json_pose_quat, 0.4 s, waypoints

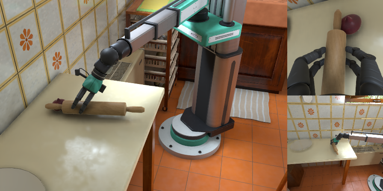R 951 397 903, 60 -3 -80, -49 -80 -35, 46, tips 18 -29 146, 18 32 146, -18 30 147, -18 -32 146. Camera 1265 1476 1705, -41 -71 -56, -87 50 0
{"arm": {"position": [0.951, 0.397, 0.903], "rotation": [0.089, -0.898, 0.304, -0.305], "gripper": 0.046, "thumb": [0.018, -0.029, 0.146], "index": [0.018, 0.032, 0.146], "middle": [-0.018, 0.030, 0.147], "ring": [-0.018, -0.032, 0.146]}}

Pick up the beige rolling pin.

{"arm": {"position": [0.921, 0.342, 0.902], "rotation": [0.090, -0.899, 0.307, -0.301], "gripper": 0.031, "thumb": [0.018, 0.000, 0.134], "index": [0.018, -0.014, 0.124], "middle": [-0.018, -0.018, 0.123], "ring": [-0.018, 0.014, 0.124]}}
